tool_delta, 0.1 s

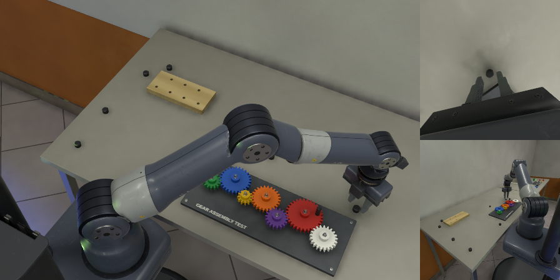R 385 1139 700, 1 100 0, 62 0 -79, 32. Base. Camera 1177, 0 78 62, 100 0 0

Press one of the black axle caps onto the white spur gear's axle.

R501500500500500500500
